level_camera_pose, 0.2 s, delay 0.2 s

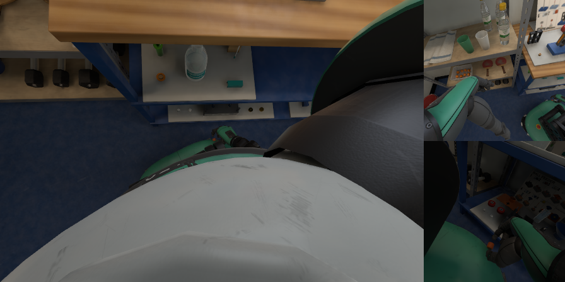R 129 846 114, -28 95 -12, -40 0 92, 14, tips 15 26 124, 15 68 125, 7 43 74, -10 40 66, -21 39 59. L -442 12 47, 40 90 -15, 32 -29 -90, 96, tips 15 12 123, 21 -106 124, 4 -106 125, -13 -107 122, -28 -104 102. Base. Head -28 69. Camera 1126, 13 98 12, 99 -13 0
R532711279472595488460500592014t500500500i500500500m500500500r500500500l500500500 L389503262540590485532471410096t500500500i500500500m500500500r500500500l500500500 B500500500 E500500

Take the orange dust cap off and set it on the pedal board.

R532712279472595488460500592009t500506500i500495500r500501500
